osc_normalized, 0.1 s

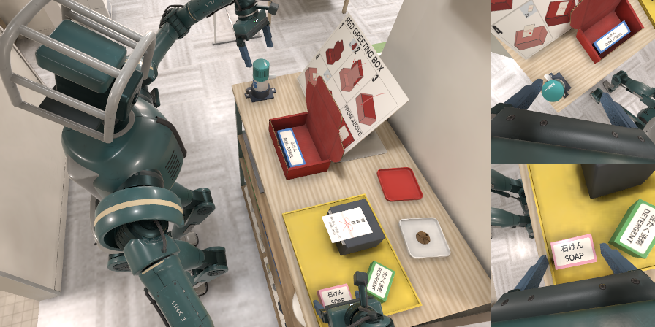R 456 -451 44, 3 43 -90, 100 -5 1, 99. L 459 289 227, 21 -26 -94, -77 -64 0, 110. Base. Camera 217 -519 878, 12 53 -84, 97 -25 -2

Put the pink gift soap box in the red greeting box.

[0.002, 0.009, -0.018, 0.000, 0.000, 0.000, -0.80, 0.000, 0.000, 0.000, 0.000, 0.000, 0.000, -1.00, 0.000, 0.000, 0.000]
